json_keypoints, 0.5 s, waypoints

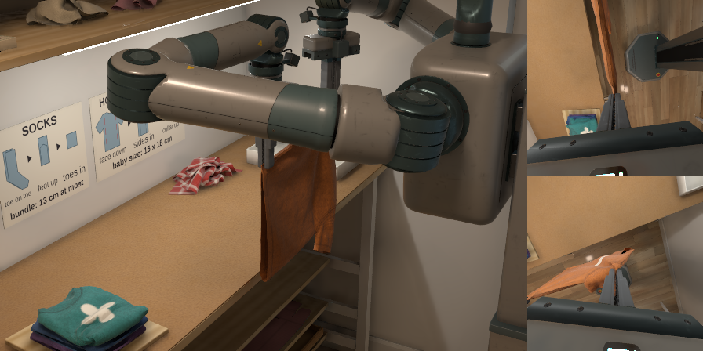R 424 -215 386, 1 0 -100, -47 -88 0, 4. L 424 80 346, 0 0 -100, -100 0 0, 3. Base. Camera -289 1323 892, 46 -80 -37, -87 -50 -1
{"right": {"points": [423.1, -215.5, 505.6, 429.6, -204.7, 385.7, 418.1, -226.0, 385.6]}, "left": {"points": [424.3, 80.1, 465.5, 412.9, 80.5, 345.5, 435.8, 80.5, 345.5]}, "base": [0.0, 0.0, 0.000]}

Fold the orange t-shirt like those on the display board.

{"right": {"points": [421.0, -215.1, 522.1, 427.6, -203.4, 402.1, 415.0, -226.7, 402.1]}, "left": {"points": [421.9, 80.4, 481.8, 408.9, 80.9, 361.8, 434.3, 80.9, 361.7]}}
